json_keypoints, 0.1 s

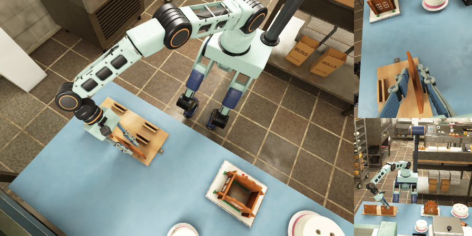R 644 -163 114, 3 59 -81, 100 -6 0, 25. Base. Camera 729 46 819, -36 -14 -92, -48 88 5
{"arm": {"points": [639.4, -233.0, 211.4, 621.1, -161.3, 114.4, 666.0, -164.0, 114.3]}, "base": [0.0, 0.0, 0.000]}

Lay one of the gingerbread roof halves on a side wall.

{"arm": {"points": [639.7, -227.6, 204.1, 621.7, -155.9, 106.9, 666.6, -158.7, 106.9]}, "base": [0.0, -0.1, 0.000]}
